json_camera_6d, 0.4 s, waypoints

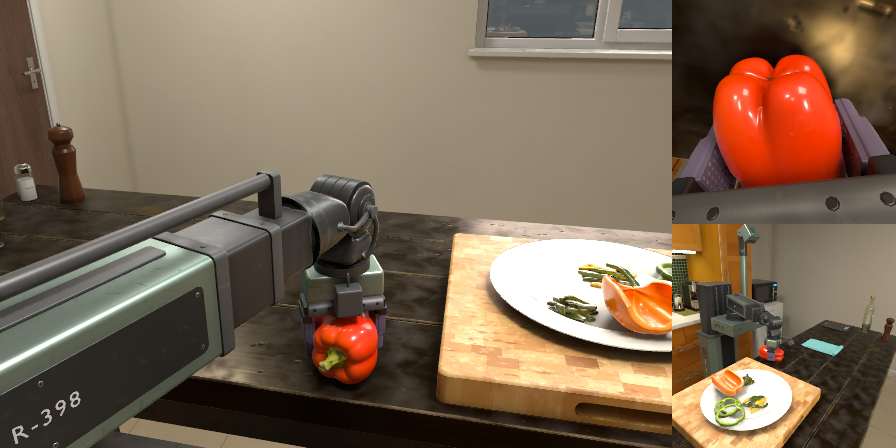R 9 147 763, 1 93 38, 98 -8 17, 77. Base. Camera 453, -1 -93 -38
{"arm": {"position": [0.009, 0.147, 0.763], "rotation": [-0.189, -0.368, 0.910, 0.982, -0.084, 0.170], "gripper": 0.077}, "base": [0.000, 0.000, 0.000]}

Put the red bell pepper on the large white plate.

{"arm": {"position": [0.008, 0.062, 0.727], "rotation": [-0.189, -0.368, 0.910, 0.982, -0.084, 0.170], "gripper": 0.073}, "base": [0.000, 0.000, 0.000]}
